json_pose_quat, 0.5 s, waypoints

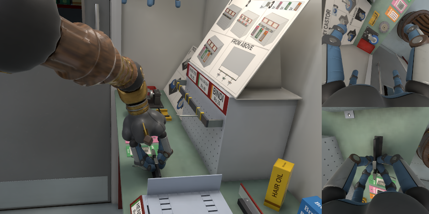R 679 38 34, 30 6 -95, -80 56 -22, 16, tips 0 -18 179, 18 2 178, 2 17 178, -17 -2 178. L 625 537 476, 0 0 -100, 0 -100 0, 195, tips 0 110 179, 110 0 179, 0 -110 179, -110 0 179. Base. Camera 670 -653 492, 2 93 -37, 100 1 6
{"right": {"position": [0.679, 0.038, 0.034], "rotation": [0.149, -0.465, 0.872, -0.046], "gripper": 0.016, "thumb": [0.000, -0.018, 0.179], "index": [0.018, 0.002, 0.178], "middle": [0.002, 0.017, 0.178], "ring": [-0.017, -0.002, 0.178]}, "left": {"position": [0.625, 0.537, 0.476], "rotation": [0.000, 1.000, 0.000, -0.001], "gripper": 0.195, "thumb": [0.000, 0.110, 0.179], "index": [0.110, 0.000, 0.179], "middle": [0.000, -0.110, 0.179], "ring": [-0.110, 0.000, 0.179]}, "base": [0.000, 0.000, 0.000]}

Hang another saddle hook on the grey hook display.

{"right": {"position": [0.678, 0.046, 0.084], "rotation": [0.155, -0.462, 0.872, -0.050], "gripper": 0.000, "thumb": [0.000, -0.010, 0.174], "index": [0.009, -0.003, 0.173], "middle": [-0.003, 0.007, 0.173], "ring": [-0.008, 0.003, 0.173]}, "base": [0.000, -0.001, 0.000]}
